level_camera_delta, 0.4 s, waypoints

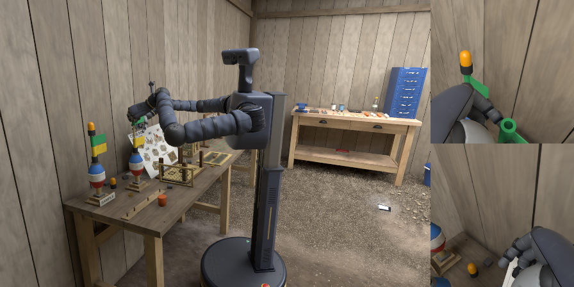R -447 375 1472, 3 77 -64, -100 0 -5, 20, tips 15 23 124, 15 72 125, 6 43 74, -10 40 66, -21 40 60. L -417 272 1301, -37 75 54, 83 0 56, 5, tips 15 -33 124, 15 -62 126, 7 -45 63, -10 -43 56, -22 -42 51. Base. Camera 1428, 1 29 96, 100 -2 0

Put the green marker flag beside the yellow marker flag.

R500500500500500500501t501500500i500500500m500500500l500500500 L495503509500496501495t501489497i502510497m500500500r500500500l500500500
